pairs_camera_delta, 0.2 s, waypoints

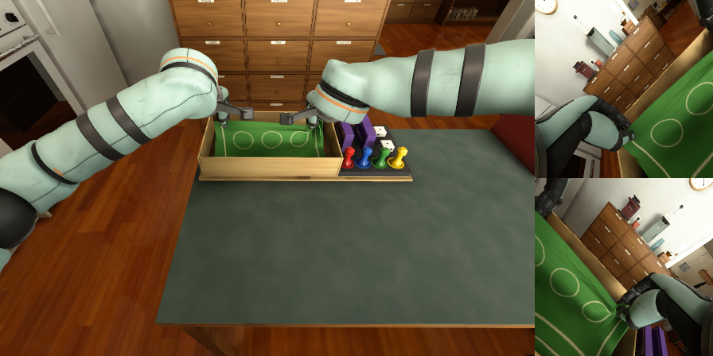R 93 -111 528, 0 50 86, 1 -86 50, 0, tips 12 41 100, 15 51 105, 3 48 104. L -94 -121 533, 0 50 87, 0 87 -50, 0, tips 13 -36 103, 17 -46 104, 4 -46 104. Base. Head 0 28. Camera 402, 0 -67 -75

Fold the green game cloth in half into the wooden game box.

R: position x=+0 y=+1 z=+14 rotation rx=+1.4 ry=+0.0 rz=+0.0 thumb thumb_x=+5 thumb_y=+20 thumb_z=-12 index index_x=+2 index_y=-20 index_z=-9 middle middle_x=+1 middle_y=-8 middle_z=-4 | L: position x=+0 y=+1 z=+15 rotation rx=+1.4 ry=+0.0 rz=+0.0 thumb thumb_x=+3 thumb_y=-26 thumb_z=-15 index index_x=-1 index_y=+18 index_z=-9 middle middle_x=+0 middle_y=+10 middle_z=-5 | base forward=+0 left=+0 turn_left=+0.0
